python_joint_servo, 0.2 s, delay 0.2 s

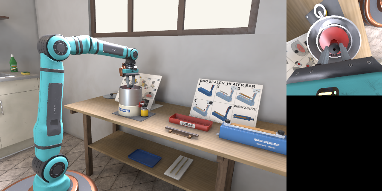R joints -15 3 95 0 82 -76, 662 164 214, 0 0 -100, -100 -3 0, 33. Base. Camera -78 -969 470, 59 77 -24, 80 -60 2
arm.servo_j([-0.267, 0.044, 1.666, -0.002, 1.429, -1.333])
arm.gripper.move(0.033)
base.move(0.000, 0.000, 0.000)

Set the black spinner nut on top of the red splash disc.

arm.servo_j([-0.268, 0.046, 1.686, -0.002, 1.408, -1.338])
arm.gripper.move(0.023)
